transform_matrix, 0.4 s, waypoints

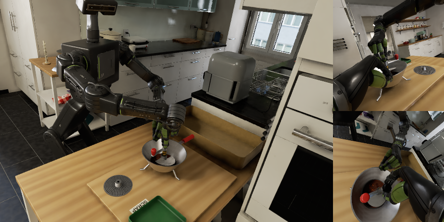R 552 -254 973, -1 -1 -100, -34 94 -1, 26, tips 13 25 124, 24 64 125, 5 67 126, -10 43 56, -22 42 50. L 481 -186 932, 7 -72 -69, -63 51 -59, 0, tips 14 -41 124, 18 -48 124, 7 -52 125, -10 -43 56, -22 -42 51. Base. Camera 766 -1016 1527, -25 86 -45, 94 33 10
right matrix: -0.940 -0.340 -0.014 0.552 -0.340 0.940 -0.012 -0.254 0.017 -0.007 -1.000 0.973; gripper: 0.026; thumb: 0.013 0.025 0.124; index: 0.024 0.064 0.125; middle: 0.005 0.067 0.126; ring: -0.010 0.043 0.056; little: -0.022 0.042 0.050
left matrix: -0.777 -0.625 0.067 0.481 -0.472 0.509 -0.719 -0.186 0.416 -0.591 -0.691 0.932; gripper: 0.000; thumb: 0.014 -0.041 0.124; index: 0.018 -0.048 0.124; middle: 0.007 -0.052 0.125; ring: -0.010 -0.043 0.056; little: -0.022 -0.042 0.051
base: 0.000 0.000 0.000

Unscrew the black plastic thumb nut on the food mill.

right matrix: -0.946 0.324 -0.019 0.552 0.325 0.946 -0.014 -0.254 0.014 -0.019 -1.000 0.972; gripper: 0.040; thumb: 0.015 0.020 0.124; index: 0.023 0.073 0.125; middle: 0.006 0.073 0.126; ring: -0.010 0.042 0.061; little: -0.021 0.040 0.055
left matrix: -0.775 -0.628 0.069 0.482 -0.479 0.512 -0.713 -0.185 0.413 -0.585 -0.698 0.928; thumb: 0.020 -0.071 0.108; index: 0.020 -0.037 0.118; middle: 0.004 -0.037 0.116; ring: -0.011 -0.043 0.056; little: -0.021 -0.041 0.052
